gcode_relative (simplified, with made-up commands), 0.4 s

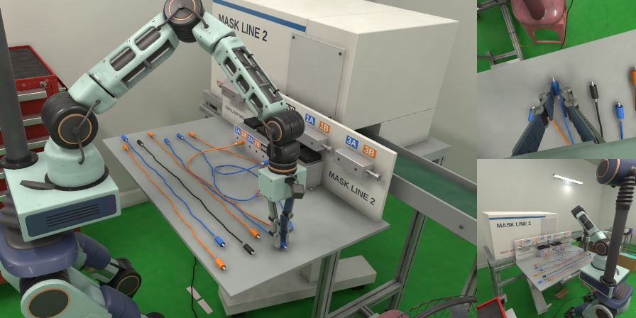R 406 -344 30, 1 -9 -100, -100 -3 -1, 12. Base. Camera -151 -991 696, 48 73 -48, 85 -53 5

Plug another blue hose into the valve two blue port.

G91 G1 X10.3 Y34.4 Z70.3 A0.1 B0.2 C9.1 S0.3
